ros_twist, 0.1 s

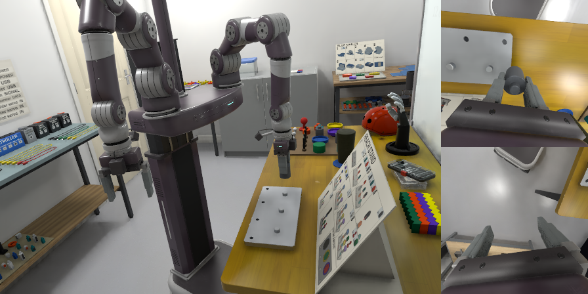R 174 -445 982, 0 -1 -100, 78 62 -1, 94. L 346 102 837, 1 1 -100, -24 97 1, 40. Base. Camera 837 -824 1364, -61 70 -37, 79 60 -13

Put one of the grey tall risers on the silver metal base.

right_twist: {linear: {x: 0.000, y: 0.000, z: 0.000}, angular: {x: 0.00, y: 0.00, z: 0.00}}
right_gripper: {position: 0.094}
left_twist: {linear: {x: 0.067, y: -0.167, z: -0.008}, angular: {x: -0.02, y: 0.01, z: 0.29}}
left_gripper: {position: 0.030}
cmd_vel: {linear: {x: 0.000, y: 0.000}, angular: {z: 0.00}}
